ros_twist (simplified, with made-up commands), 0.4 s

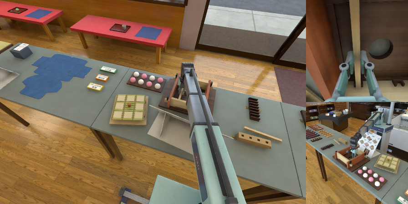R 786 237 53, 0 0 -100, -1 -100 0, 13. Base. Camera 25 195 886, 57 20 -79, 33 -94 0

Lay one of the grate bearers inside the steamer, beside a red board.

twist: {linear: {x: -0.001, y: 0.002, z: 0.001}, angular: {x: 0.00, y: 0.00, z: 0.00}}
gripper: {position: 0.027}
cmd_vel: {linear: {x: 0.000, y: 0.000}, angular: {z: 0.000}}
